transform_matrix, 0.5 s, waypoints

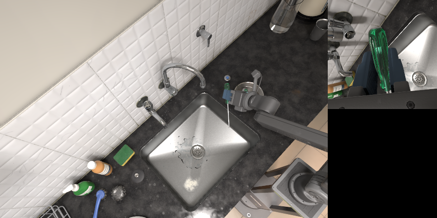R 467 -23 1121, 81 3 -59, -40 -71 -58, 18. Camera 290 356 1914, 37 -17 -91, -67 -73 -14
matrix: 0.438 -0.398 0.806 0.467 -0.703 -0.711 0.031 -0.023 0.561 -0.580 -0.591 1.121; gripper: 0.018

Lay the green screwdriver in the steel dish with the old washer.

matrix: 0.317 -0.831 0.457 0.459 -0.881 -0.437 -0.183 -0.084 0.352 -0.345 -0.870 1.059; gripper: 0.000
